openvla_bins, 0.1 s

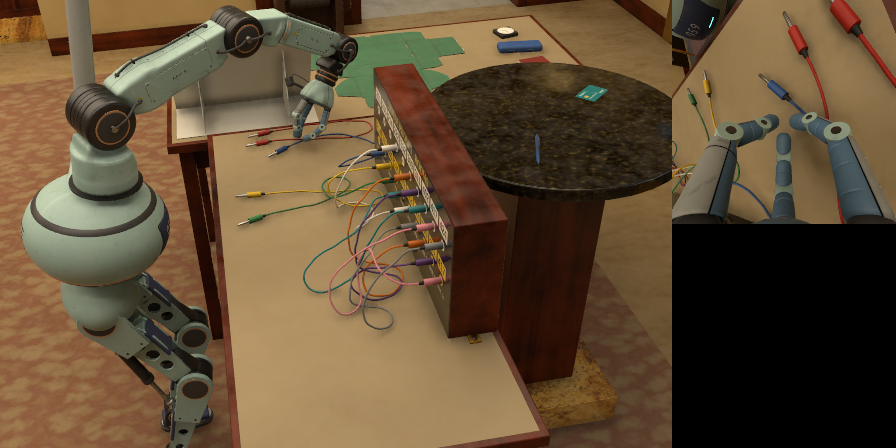R -94 -244 2137, -42 90 12, 59 17 79, 16, tips 0 -15 147, 14 8 147, -14 8 147. Base. Camera 1085, -4 -81 -58

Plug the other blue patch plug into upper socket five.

120 132 129 128 128 128 28 128 128 128 128 128 128 128 128 128 128 128 128
